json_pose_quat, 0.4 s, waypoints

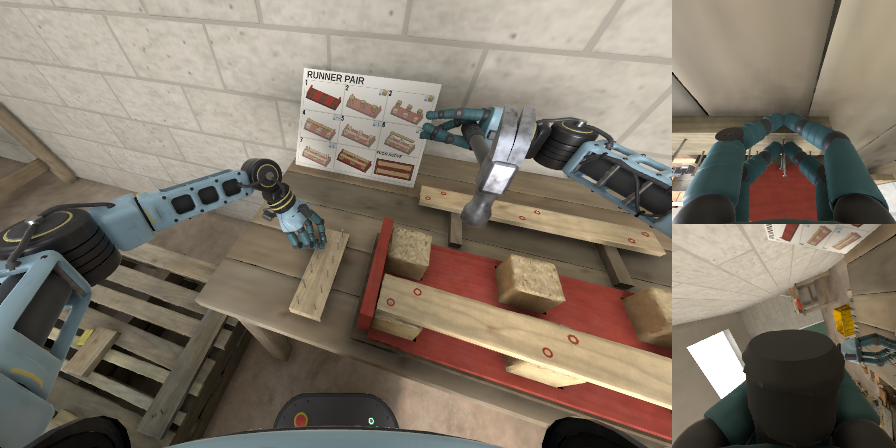R 598 -200 268, 38 93 0, -32 13 -94, 0, tips 19 22 128, 19 32 141, -19 10 140, -19 -11 140. L 493 52 0, -15 -46 -87, 95 -31 0, 0, tips 19 7 131, 19 -7 131, -19 -9 131, -19 7 131. Base. Head 0 50. Camera 132 -1 514, 63 0 -77, 0 -100 0
{"right": {"position": [0.598, -0.200, 0.268], "rotation": [0.707, -0.659, 0.256, -0.012], "gripper": 0.000, "thumb": [0.019, 0.022, 0.128], "index": [0.019, 0.032, 0.141], "middle": [-0.019, 0.010, 0.140], "ring": [-0.019, -0.011, 0.140]}, "left": {"position": [0.493, 0.052, 0.000], "rotation": [0.148, 0.783, 0.570, -0.201], "gripper": 0.000, "thumb": [0.019, 0.007, 0.131], "index": [0.019, -0.007, 0.131], "middle": [-0.019, -0.009, 0.131], "ring": [-0.019, 0.007, 0.131]}, "base": [0.000, 0.000, 0.000], "head": [0.002, 0.880]}

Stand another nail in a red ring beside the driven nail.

{"right": {"position": [0.597, -0.200, 0.269], "rotation": [0.702, -0.659, 0.270, 0.002], "thumb": [0.019, 0.054, 0.094], "index": [0.019, -0.026, 0.123], "middle": [-0.019, 0.002, 0.138], "ring": [-0.019, -0.010, 0.139]}, "left": {"position": [0.494, 0.052, 0.009], "thumb": [0.019, 0.006, 0.130], "index": [0.019, -0.006, 0.130], "middle": [-0.019, -0.007, 0.130], "ring": [-0.019, 0.005, 0.131]}, "head": [0.000, 0.881]}
